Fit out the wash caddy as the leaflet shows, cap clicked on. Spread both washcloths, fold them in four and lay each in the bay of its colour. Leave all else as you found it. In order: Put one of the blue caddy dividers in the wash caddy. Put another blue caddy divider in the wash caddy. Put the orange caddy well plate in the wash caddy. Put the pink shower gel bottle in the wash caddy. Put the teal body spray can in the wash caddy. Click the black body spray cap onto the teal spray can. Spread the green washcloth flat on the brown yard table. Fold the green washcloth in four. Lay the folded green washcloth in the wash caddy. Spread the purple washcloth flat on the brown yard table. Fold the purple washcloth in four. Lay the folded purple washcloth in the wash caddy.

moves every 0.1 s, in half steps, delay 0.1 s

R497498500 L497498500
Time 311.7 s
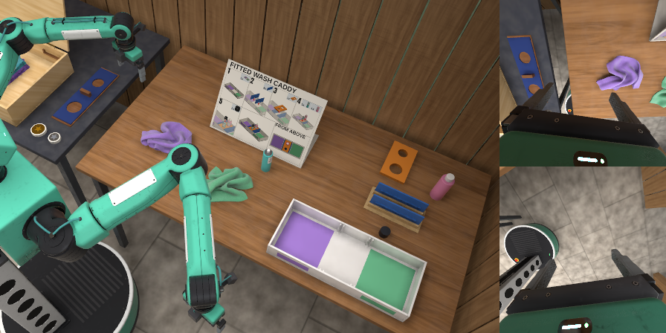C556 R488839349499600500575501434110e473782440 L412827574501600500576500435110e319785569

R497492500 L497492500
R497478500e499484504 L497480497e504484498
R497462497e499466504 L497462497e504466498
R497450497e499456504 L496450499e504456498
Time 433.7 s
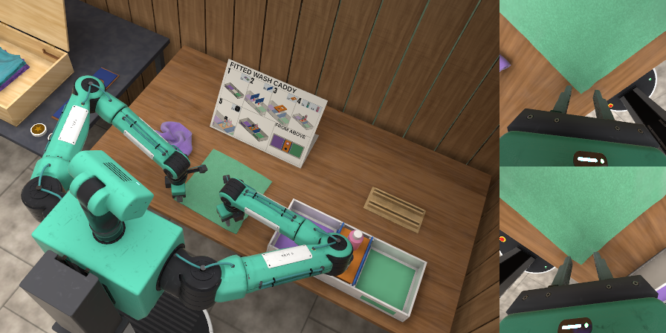C556 R512881446506600504588493548043e580815387 L461881473499600507507507401043e387798517

R496496499501446496504e503486503 L498498496504552498504
R496498499503446497500 L500498497504552498500e503484500
R496498499504450498500 L497498497501548499500
R497496497503462500500 L498496496501538499500
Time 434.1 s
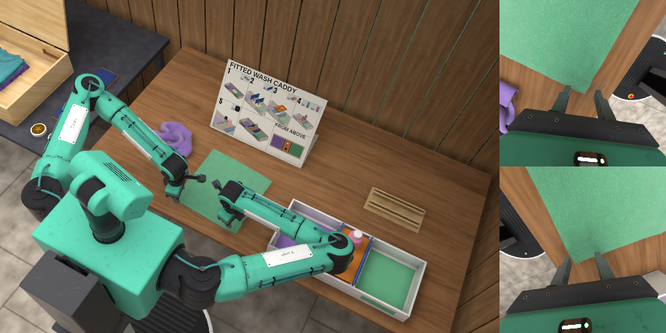C556 R511881446506600508562490578047e580813387 L462881473503600509470510405047e387795517

R499496499501474499500 L499498499501526499500
L500498500501514499500
R497500500500496500500
hold
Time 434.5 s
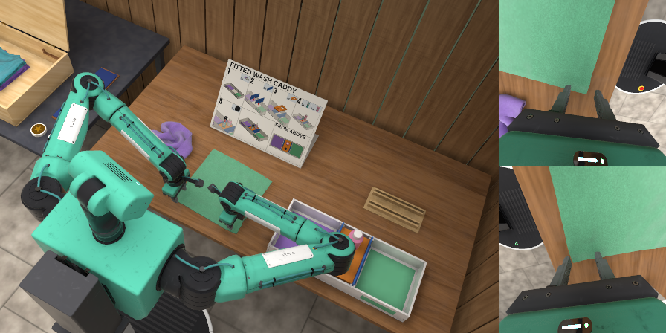C556 R511881446506599510549489586047e581811386 L462881473505599509454511412047e387794517

hold
R495508490500502500495 L497510497500504500494
R492520485500506500487 L498522496500508500487
R491532481500508500500 L500532497500512500500
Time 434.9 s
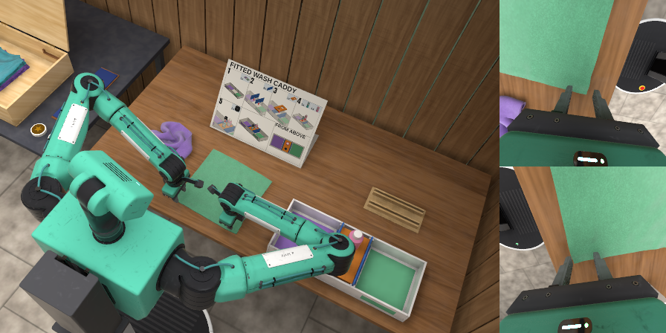C556 R511882445505599509550489586034e581812386 L461882472505599509453511413034e387794517

R489536482500506500500 L500536497500512500500
R491528486 L498530496
R496514493 L499518499
R499504499 L499506499
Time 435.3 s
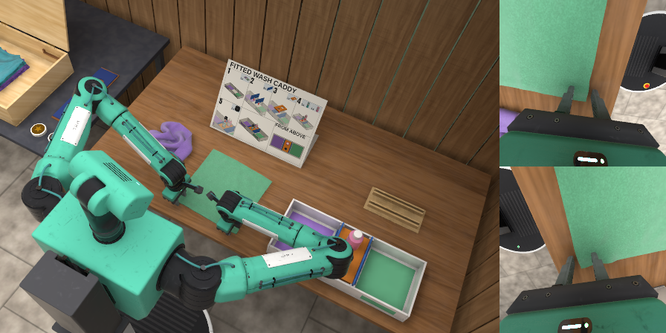C556 R509888442505599509553489584034e580816385 L462889472506599509447510416034e388799517

hold
L499498499
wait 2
R499500499 L499500499
R499502499 L499502499
R499504499 L499504499
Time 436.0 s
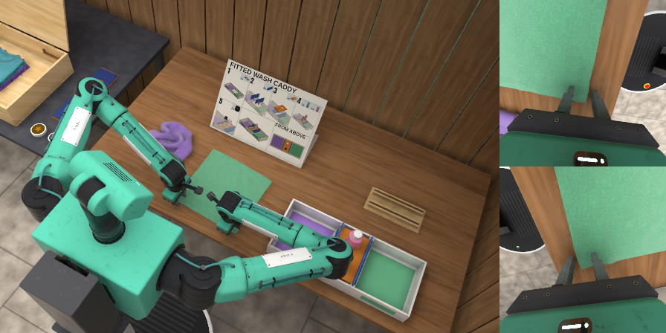C556 R509889442506599509553489584034e580817385 L462889472506599509447511416034e388799517

R499504499 L500504500
R499504499 L500504500
R500504500501502499489 L500506500500500500489
R499504501 L500504500
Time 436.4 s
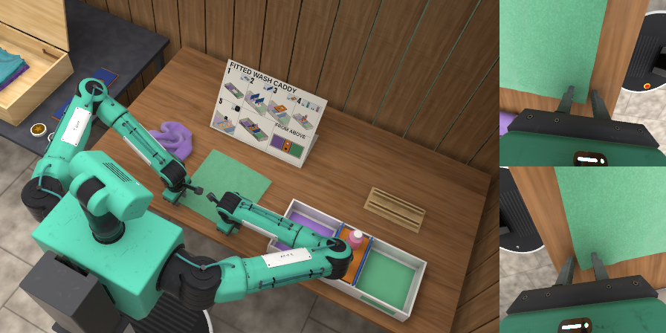C556 R509890442506599509553489584034e580817385 L462890472506599509447510416034e388800517

R499504501500500500500
hold
L499502501501500499497
hold
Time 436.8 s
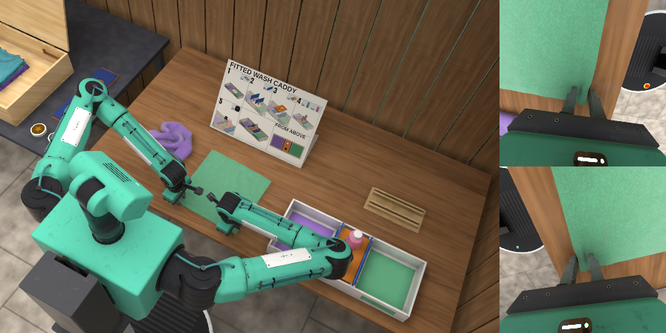C556 R509890442506599509553489584023e580817385 L462890472505599509447510416023e389800517

L499504499
L499504499500500500503
hold
hold
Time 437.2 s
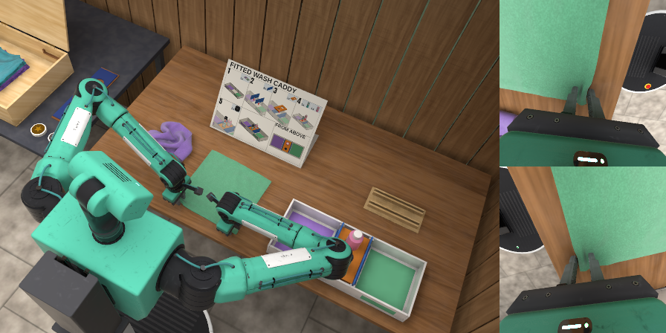C556 R509890442506599509553489584023e580817385 L462890472506599509447511416022e388800517

hold
L499502499
hold
L499504499
hold
hold
hold
R499504501
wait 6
R499502499
hold
L497502497
R499504501
L499504499
hold
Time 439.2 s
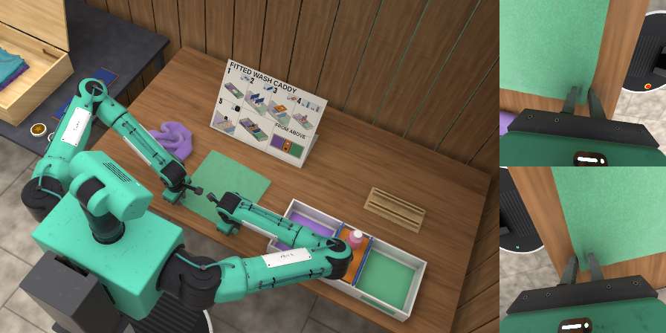C556 R509890442506599509553489584023e580818385 L462890472506599509447511416023e388800517

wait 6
R499502499
hold
R499504501
L499502499
hold
L499504499
